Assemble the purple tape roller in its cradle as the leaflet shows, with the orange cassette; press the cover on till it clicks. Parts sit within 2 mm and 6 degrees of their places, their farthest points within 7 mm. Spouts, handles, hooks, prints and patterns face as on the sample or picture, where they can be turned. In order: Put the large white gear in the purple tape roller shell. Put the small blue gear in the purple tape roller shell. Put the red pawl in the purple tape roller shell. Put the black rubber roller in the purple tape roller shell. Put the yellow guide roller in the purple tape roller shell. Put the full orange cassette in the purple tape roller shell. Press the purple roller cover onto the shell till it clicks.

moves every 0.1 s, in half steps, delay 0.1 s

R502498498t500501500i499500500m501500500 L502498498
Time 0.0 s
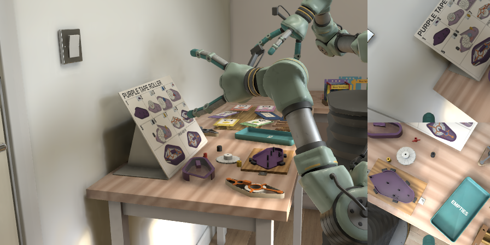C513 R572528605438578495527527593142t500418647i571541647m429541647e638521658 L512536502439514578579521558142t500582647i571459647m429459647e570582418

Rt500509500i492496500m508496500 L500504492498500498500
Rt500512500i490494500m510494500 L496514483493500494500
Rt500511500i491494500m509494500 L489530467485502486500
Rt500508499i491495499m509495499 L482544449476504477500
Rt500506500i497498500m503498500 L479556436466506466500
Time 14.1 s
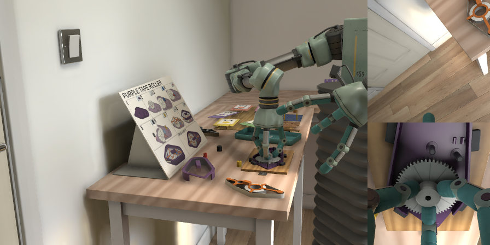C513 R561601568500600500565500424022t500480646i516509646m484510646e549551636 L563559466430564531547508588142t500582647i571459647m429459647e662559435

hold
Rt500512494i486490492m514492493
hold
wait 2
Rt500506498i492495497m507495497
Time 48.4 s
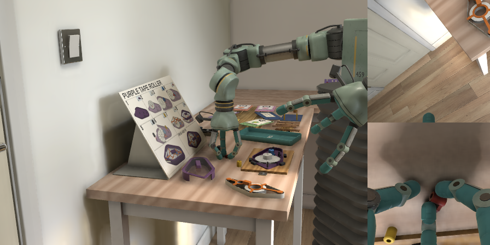C513 R529606584500600500584500555022t500480646i516509646m484509646e548534651 L563559466430564531547508588142t500582647i571459647m429459647e662559435

hold
hold
Ri497498500m503498500
hold
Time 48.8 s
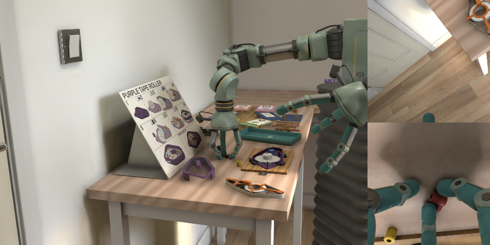C513 R529606584500600500584500555024t500479647i517510647m483510646e548534651 L563559466430564531547508588142t500582647i571459647m429459647e662559435

Ri496498500
Ri496498500m503498500
Ri496499500m503498500
Ri496499500m503498500
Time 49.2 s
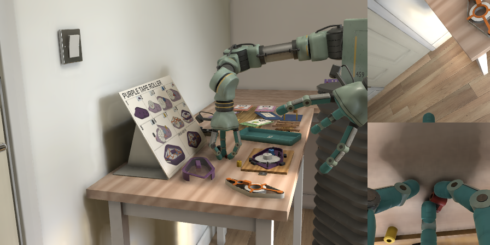C513 R529606584500600500584500555019t500479647i513508647m486508646e548534651 L563559466430564531547508588142t500582647i571459647m429459647e662559435

Ri496499500m503498500
Ri496498500m504499500
hold
Rm504500500
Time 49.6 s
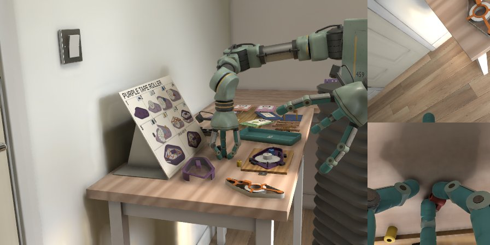C513 R529605584500600500584500555016t500479647i512507648m487507647e548533650 L563559466430564531547508588142t500582647i571459647m429459647e662559435

Ri496498499m505500500
Rm505501500
Rm506500499
R502500502i495498499
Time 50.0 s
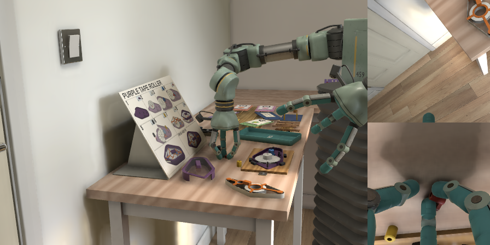C513 R529605584500600500584500555015t500479647i512506648m488507648e548533650 L563559466430564531547508588142t500582647i571459647m429459647e662559435

R503492505
R505482505498496500500
R505476505490486500500
R503474505477474501500
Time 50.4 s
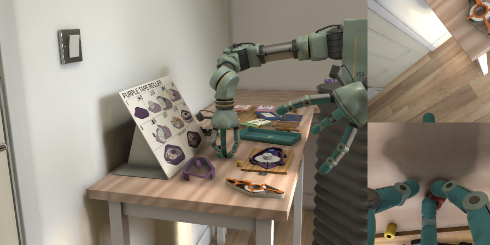C513 R529604584500600499583500556015t500479647i512505649m489507649e548533651 L563559466430564531547508588142t500582647i571459647m429459647e662559435

R503480507467462501500m506500499
R503484507462454504500i496499499
R503486507459452508500
R503488505457452509500m506499498
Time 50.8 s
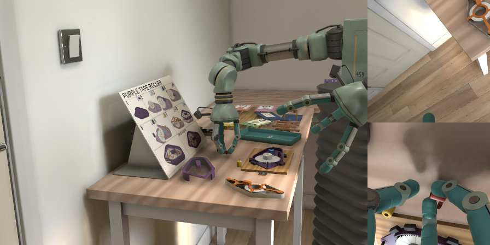C513 R530600584501598481568513572015t500479647i512505649m489508649e552533660 L563559466430564531547508588142t500582647i571459647m429459647e662559435

R501490504456452513500
R502490502456454515500
R503494503457454519500
R503500503457456521500
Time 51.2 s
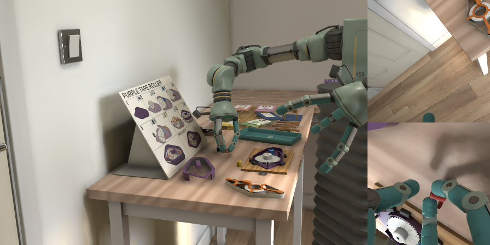C513 R530599584503590457544538582015t500479647i513505650m490507649e559537671 L563559466430564531547508588142t500582647i571459647m429459647e662559435

R503504505456458523500
R503508507455458527500
R502510509457460530500
R502512509458464532500
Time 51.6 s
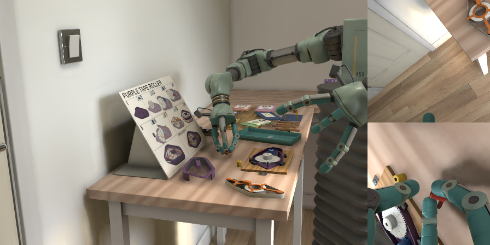C513 R530600584505576436515563576015t500479647i513505650m490507649e566541678 L563559466430564531547508588142t500582647i571459647m429459647e662559435

R502516509468476524500
R502518511480486516500
R503516507
R502510502
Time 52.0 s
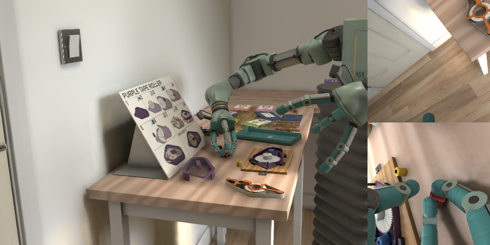C513 R530602585505565424496576565015t500479647i513505650m490507649e571547682 L563559466430564531547508588142t500582647i571459647m429459647e662559435

R501506504
R502504509
R501502513
R501504513
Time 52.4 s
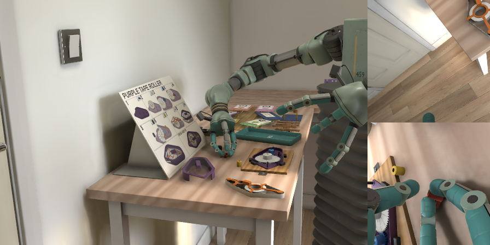C513 R530603586505564423495577564014t500479647i512502649m490505649e572548682 L563559466430564531547508588142t500582647i571459647m429459647e662559435

R501506513
R501506513
R501506513
R502504511
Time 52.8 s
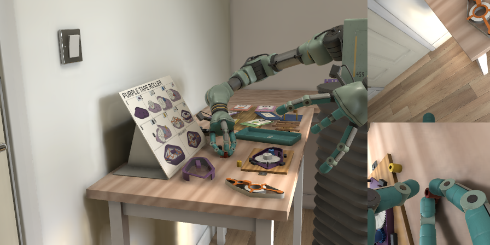C513 R530604588505564423495577564013t500479647i513501649m490504649e573548683 L563559466430564531547508588142t500582647i571459647m429459647e662559435

R505502507
hold
R503500503i494501499m504502500
Ri494500499
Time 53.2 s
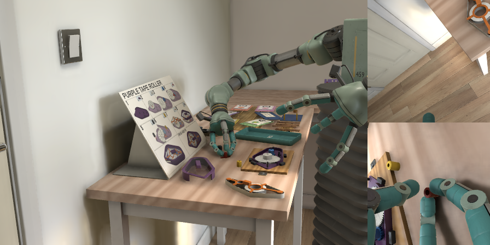C513 R530604589505564423495577564013t500479647i513502649m491504648e573547684 L563559466430564531547508588142t500582647i571459647m429459647e662559435

Ri494499498
Ri496499498m503502499
Ri499500500m501501500
R502498500t500499500i501501500m499501500
Rt500497500i502502500m498502500
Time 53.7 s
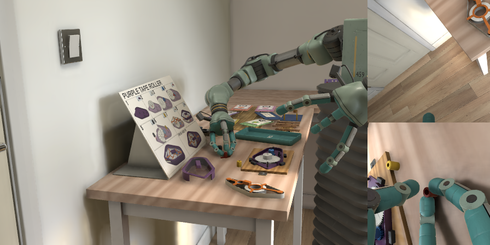C513 R530604589505564423495577564013t500479647i513501649m490503649e573547684 L563559466430564531547508588142t500582647i571459647m429459647e662559435

R502496500t500496500i503503500m497503500
R504494501t500495500i504504500m496504500
R504492501t500492500i510509498m486510498
R502484500t500496500i507508498m486511498
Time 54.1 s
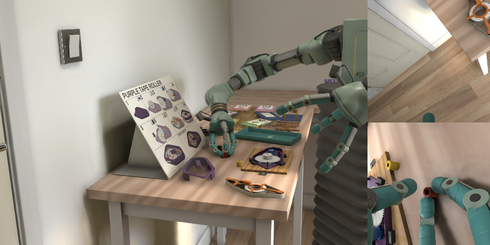C513 R530604589505564424495576564020t500476647i516503649m488504648e573547684 L563559466430564531547508588142t500582647i571459647m429459647e662559435

R502474500t500501500i504507498m487510497
R502466500t500505500m493506499
R502466500i499502499m501500500
R502474498m504497501
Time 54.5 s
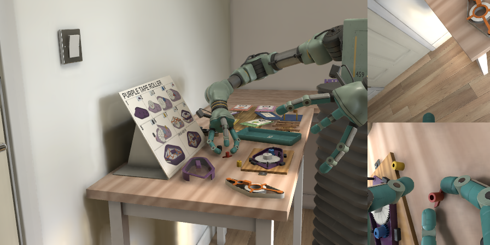C513 R530601589505565424495576564038t500474647i522511647m475515645e573546685 L563559466430564531547508588142t500582647i571459647m429459647e662559435

hold
R502494500
Rm502499500
hold
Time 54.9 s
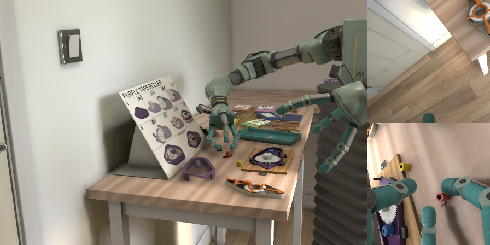C513 R530598589505564424495576564032t500476647i521512646m479512646e573544685 L563559466430564531547508588142t500582647i571459647m429459647e662559435

R502496500502498502500
R502490500509492508500
R502484498519484518500
R505480495529474527500
R506484493538466533500
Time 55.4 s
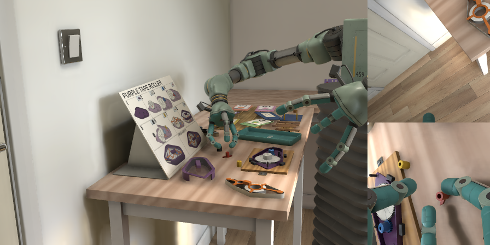C513 R530596589505570428487571569032t500476647i521512646m479512646e572543685 L563559466430564531547508588142t500582647i571459647m429459647e662559435

R506488491543460536500
R506494493546458534500
R506498493545454530500
R505500495546454526500
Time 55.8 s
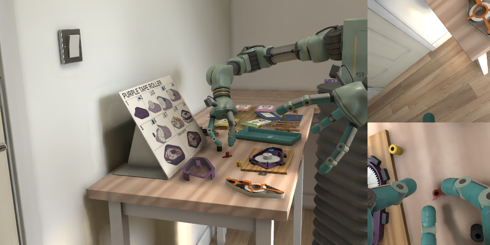C513 R531596588504586450457547577032t500476647i521512646m479512646e566538679 L563559466430564531547508588142t500582647i571459647m429459647e662559435

R505502495544452524500
R503504495545450520500e446460427
R503506495546448516500
R503506497546450514500
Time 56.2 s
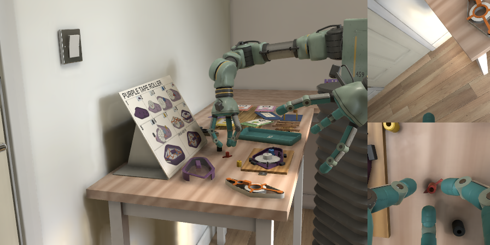C513 R531597588502597475430519569032t500476647i521512646m479512646e557532669 L563559466430564531547508588142t500582647i571459647m429459647e662559435

R502510498539456510500
R502512498529466506500
R502508500518480502500
hold
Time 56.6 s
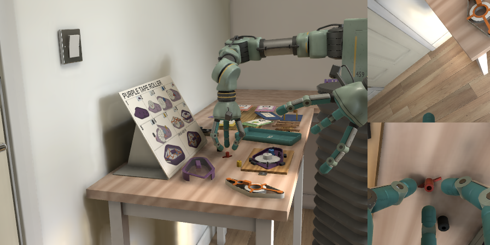C513 R531599588500600498414501551032t500476647i521512646m479512646e550526657 L563559466430564531547508588142t500582647i571459647m429459647e662559435

R502500502
hold
hold
hold
R502510500t500504500i497498500m503498500
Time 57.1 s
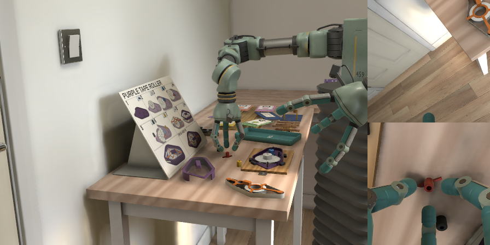C513 R531600588500600500413500549032t500476647i521512646m479512646e549525655 L563559466430564531547508588142t500582647i571459647m429459647e662559435

R502522500t500505500i496498500m504498500
R502526500t500505500i496498500m504498500
R500520500t500505500i496497500m504498500
R500510500t500505500i496497500m504498500
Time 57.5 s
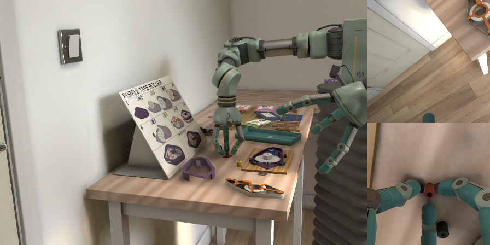C513 R531603588500600500413500550024t500481647i517510646m483510646e549527654 L563559466430564531547508588142t500582647i571459647m429459647e662559435

Rt500505500i496497500m504498500
Rt500505500i496498500m504497500
Rt500505500i496498500m504497500
Rt500505500i496498500m504497500
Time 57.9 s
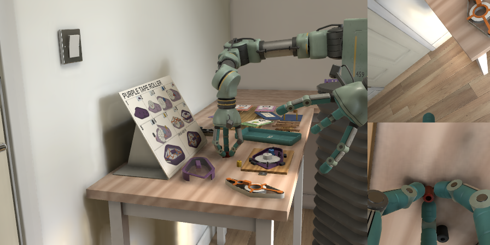C513 R531604588500600500413500550013t500487647i513507647m487508647e549528654 L563559466430564531547508588142t500582647i571459647m429459647e662559435

Rt500505500i496497500m504497500
Rt500501499i499500499m501499499
Rt500505497i494496496m507496496
Rt500510494i488493492m512493492
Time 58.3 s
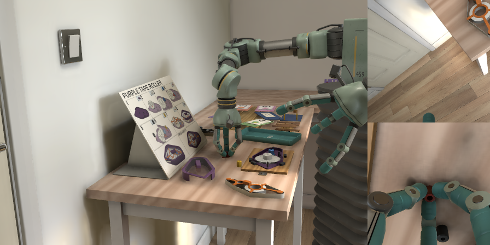C513 R531604588500600500413500550009t500489647i512507647m488507647e549528654 L563559466430564531547508588142t500582647i571459647m429459647e662559435

Rt500513493i485491491m516491490
hold
Rt500511494i485492492
Rt500509495i488494493m512492493
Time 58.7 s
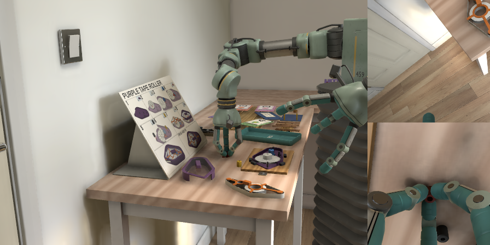C513 R531604588500600500413500550006t500490646i511505646m490506646e549528654 L563559466430564531547508588142t500582647i571459647m429459647e662559435

Rt500508496i490495494m510494494
hold
hold
R502484502
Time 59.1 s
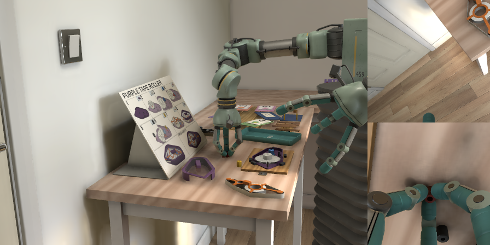C513 R531604588500600500413500550007t500490646i511506646m489506646e549528654 L563559466430564531547508588142t500582647i571459647m429459647e662559435

R502472500500504500500
R506454501500522500500
R511444498500544500500
R521446496500560500500
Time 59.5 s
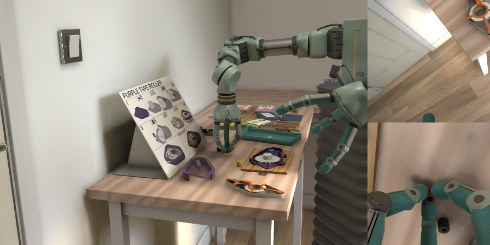C513 R532599588500600500417500556007t500490646i511506646m489506646e549526654 L563559466430564531547508588142t500582647i571459647m429459647e662559435

R530454492500568500500
R537470490500568500500
R541480488500568500500
R544490487500568500500i489496495m510493494
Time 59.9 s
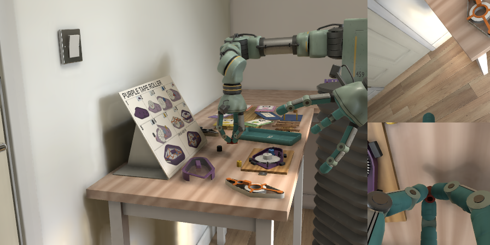C513 R537592586500600500445500583007t500490646i511506646m489506646e549524655 L563559466430564531547508588142t500582647i571459647m429459647e662559435

R545494489500570500500
R543498489500570500500
R543498489500568500500
R541498488500568500500
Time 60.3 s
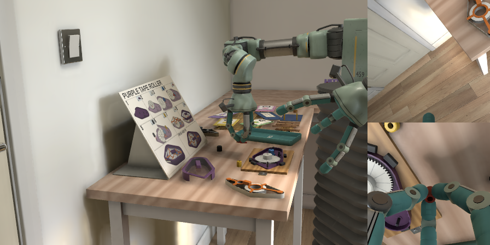C513 R544592584500600500483500599007t500490646i510506646m489506646e549527654 L563559466430564531547508588142t500582647i571459647m429459647e662559435

R543498491500568500500
R541498490500570500500
R543498491500570500500
R543498489500568500500
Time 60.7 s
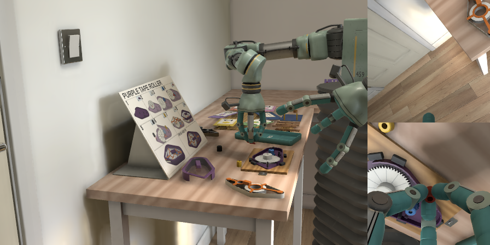C513 R551592582500600500525500597007t500490646i510506646m489506646e549531652 L563559466430564531547508588142t500582647i571459647m429459647e662559435

R543498489500568500500i488494493m512493493
R543500489500568500500t500509496i487493493m513493493
R546498487500570500500
R550498488500570500500t500509495
